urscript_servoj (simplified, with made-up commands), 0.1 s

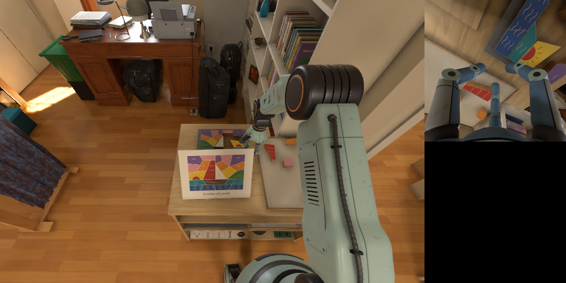R joints 0 51 87 0 39 -2, 549 3 73, -3 0 -100, 100 4 -3, 42, tips 0 -29 147, 25 15 147, -25 15 147. Torso joints 314. Base. Camera 44 209 798, 60 -1 -80, -1 -100 0
servoj([-0.0062, 0.8956, 1.5253, -0.0028, 0.6720, -0.0306])
rq_move(180)
set_thumb([0.000, -0.029, 0.147])
set_index([0.025, 0.015, 0.147])
set_middle([-0.025, 0.015, 0.147])
set_torso([0.314])
set_base([0.000, 0.000, 0.0000])

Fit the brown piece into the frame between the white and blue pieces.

servoj([0.0859, 0.8385, 1.6613, 0.0011, 0.5928, -0.1867])
rq_move(179)
set_thumb([0.000, -0.029, 0.146])
